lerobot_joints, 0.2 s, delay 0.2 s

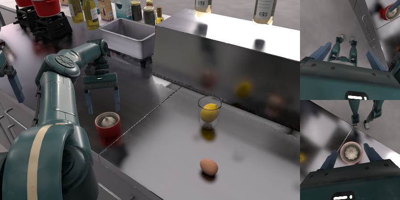R joints 95 -14 128 36 48 104 165, 528 -229 99, -53 0 -85, 0 100 0, 82. L joints 120 16 -91 101 -60 92 -94, 353 -3 303, 0 0 -100, 0 -100 0, 110. Torso joints 464. Camera -226 -360 689, 80 -3 -60, -9 -99 -7
{"right_j1.pos": 94.6, "right_j2.pos": -14.1, "right_j3.pos": 127.8, "right_j4.pos": 36.1, "right_j5.pos": 48.3, "right_j6.pos": 104.4, "right_j7.pos": 164.7, "right_grip.pos": 74, "left_j1.pos": 120.5, "left_j2.pos": 15.8, "left_j3.pos": -90.9, "left_j4.pos": 101.1, "left_j5.pos": -59.8, "left_j6.pos": 91.6, "left_j7.pos": -94.4, "left_grip.pos": 100, "t1.pos": 463.7}

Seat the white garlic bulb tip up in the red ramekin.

{"right_j1.pos": 105.9, "right_j2.pos": -21.3, "right_j3.pos": 129.2, "right_j4.pos": 54.6, "right_j5.pos": 45.0, "right_j6.pos": 103.5, "right_j7.pos": 157.0, "right_grip.pos": 100, "left_j1.pos": 120.4, "left_j2.pos": 15.9, "left_j3.pos": -90.9, "left_j4.pos": 101.2, "left_j5.pos": -59.9, "left_j6.pos": 91.5, "left_j7.pos": -94.4, "left_grip.pos": 100, "t1.pos": 464.5}
